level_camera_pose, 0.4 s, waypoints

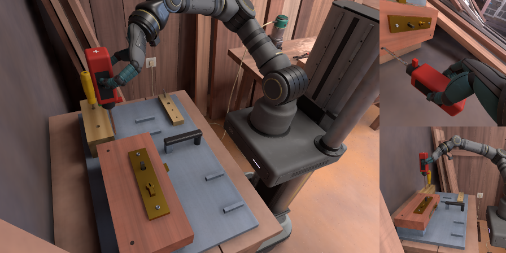R -152 268 412, -83 44 -33, 42 14 -89, 35, tips 18 14 105, 16 62 105, 3 61 104. Base. Camera 1420, 5 69 72, 100 -7 0
R462567353417544467542514411035t500500500i500500500m500500500 B500500500

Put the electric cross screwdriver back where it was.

R445573372417544467543514411021t500538486i501475492m501488496
